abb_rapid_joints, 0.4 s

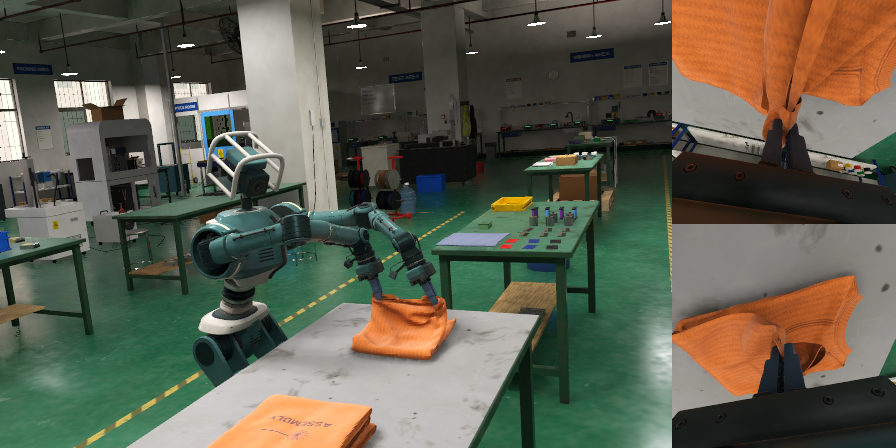R joints 104 0 -108 87 -92 70 -92, 472 75 926, 29 2 -96, 1 100 3, 4. L joints 96 13 -107 62 82 -60 53, 665 71 923, 45 -4 -89, 3 100 -3, 7. Torso joints 362. Base. Camera 1299 -1742 1512, -46 87 -16, 89 46 -9
T_ROB_R: MoveAbsJ [104.3,0.5,-108.4,87.0,-91.5,70.1,-92.0], vmax, fine, tool0;
T_ROB_R: g_MoveTo 3.6;
T_ROB_L: MoveAbsJ [95.7,13.2,-106.9,62.1,81.9,-59.9,53.1], vmax, fine, tool0;
T_ROB_L: g_MoveTo 6.7;
Set_torso [361.6];
Set_base [0.0,0.0,0.0];

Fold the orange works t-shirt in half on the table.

T_ROB_R: MoveAbsJ [104.9,5.5,-109.2,91.6,-92.4,69.6,-92.1], vmax, fine, tool0;
T_ROB_R: g_MoveTo 1.7;
T_ROB_L: MoveAbsJ [94.7,8.4,-105.9,57.7,81.8,-60.9,53.2], vmax, fine, tool0;
T_ROB_L: g_MoveTo 7.9;
Set_base [-1.7,24.9,0.3];
